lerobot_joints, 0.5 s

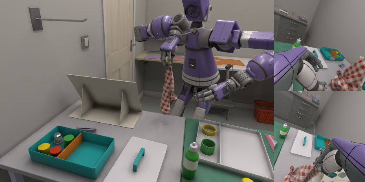R joints 111 6 -75 99 57 -101 80, 468 109 1153, 0 0 -100, 100 10 0, 0, tips 15 42 125, 24 50 126, 3 45 124, -10 43 55. L joints 46 99 -65 128 108 13 38, 410 261 1022, 31 -81 -50, -93 -36 0, 36, tips 15 -21 124, 24 -72 126, 6 -73 125, -10 -40 66. Torso joints 483. Base. Camera 1186 630 1388, -64 -66 -40, -73 69 2
{"right_j1.pos": 111.2, "right_j2.pos": 5.5, "right_j3.pos": -74.6, "right_j4.pos": 99.0, "right_j5.pos": 56.9, "right_j6.pos": -101.3, "right_j7.pos": 79.7, "right_grip.pos": 0, "right_thumb_x.pos": 15.3, "right_thumb_y.pos": 42.1, "right_thumb_z.pos": 124.7, "right_index_x.pos": 24.1, "right_index_y.pos": 49.7, "right_index_z.pos": 125.6, "right_middle_x.pos": 3.3, "right_middle_y.pos": 44.8, "right_middle_z.pos": 124.0, "right_ring_x.pos": -9.9, "right_ring_y.pos": 43.0, "right_ring_z.pos": 55.5, "left_j1.pos": 46.2, "left_j2.pos": 98.7, "left_j3.pos": -65.1, "left_j4.pos": 127.5, "left_j5.pos": 108.3, "left_j6.pos": 13.3, "left_j7.pos": 38.0, "left_grip.pos": 38, "left_thumb_x.pos": 14.8, "left_thumb_y.pos": -21.2, "left_thumb_z.pos": 124.2, "left_index_x.pos": 24.0, "left_index_y.pos": -72.4, "left_index_z.pos": 125.6, "left_middle_x.pos": 6.2, "left_middle_y.pos": -72.6, "left_middle_z.pos": 125.3, "left_ring_x.pos": -9.7, "left_ring_y.pos": -40.1, "left_ring_z.pos": 66.1, "t1.pos": 482.8, "forward.pos": 0.0, "left.pos": 0.0, "turn_left.pos": 0.0}

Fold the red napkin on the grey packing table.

{"right_j1.pos": 125.1, "right_j2.pos": 3.4, "right_j3.pos": -75.7, "right_j4.pos": 88.0, "right_j5.pos": 69.0, "right_j6.pos": -98.2, "right_j7.pos": 75.3, "right_grip.pos": 0, "right_thumb_x.pos": 17.0, "right_thumb_y.pos": 61.2, "right_thumb_z.pos": 117.6, "right_index_x.pos": 20.8, "right_index_y.pos": 39.5, "right_index_z.pos": 121.5, "right_middle_x.pos": 4.7, "right_middle_y.pos": 38.3, "right_middle_z.pos": 120.8, "right_ring_x.pos": -9.9, "right_ring_y.pos": 42.6, "right_ring_z.pos": 55.6, "left_j1.pos": 46.1, "left_j2.pos": 98.7, "left_j3.pos": -65.1, "left_j4.pos": 127.5, "left_j5.pos": 108.2, "left_j6.pos": 13.3, "left_j7.pos": 38.1, "left_grip.pos": 38, "left_thumb_x.pos": 14.9, "left_thumb_y.pos": -20.6, "left_thumb_z.pos": 124.8, "left_index_x.pos": 23.8, "left_index_y.pos": -73.2, "left_index_z.pos": 125.5, "left_middle_x.pos": 6.3, "left_middle_y.pos": -73.1, "left_middle_z.pos": 125.9, "left_ring_x.pos": -9.8, "left_ring_y.pos": -40.1, "left_ring_z.pos": 66.2, "t1.pos": 482.8, "forward.pos": 0.1, "left.pos": 0.0, "turn_left.pos": 0.0}
